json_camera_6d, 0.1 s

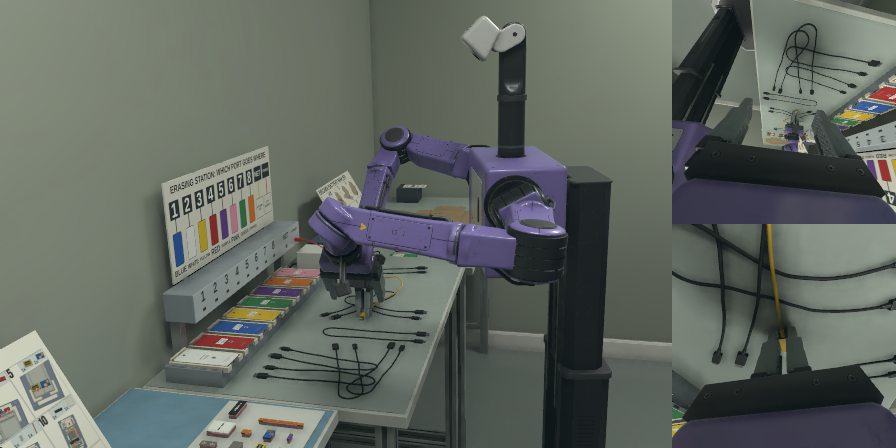R 77 240 1822, 1 99 15, 93 5 -37, 13. L 43 134 1319, 21 65 73, -95 -3 30, 84. Base. Camera 691, -5 -97 -24
{"right": {"position": [0.077, 0.240, 1.822], "rotation": [0.372, -0.143, 0.917, 0.928, 0.047, -0.369], "gripper": 0.013}, "left": {"position": [0.043, 0.134, 1.319], "rotation": [-0.212, 0.758, -0.617, -0.955, -0.026, 0.296], "gripper": 0.084}, "base": [0.000, 0.000, 0.000]}

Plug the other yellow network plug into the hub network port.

{"right": {"position": [0.076, 0.231, 1.820], "rotation": [0.371, -0.143, 0.917, 0.928, 0.047, -0.369], "gripper": 0.000}, "left": {"position": [0.043, 0.134, 1.319], "rotation": [-0.212, 0.757, -0.618, -0.955, -0.026, 0.296], "gripper": 0.084}, "base": [0.000, 0.000, 0.000]}
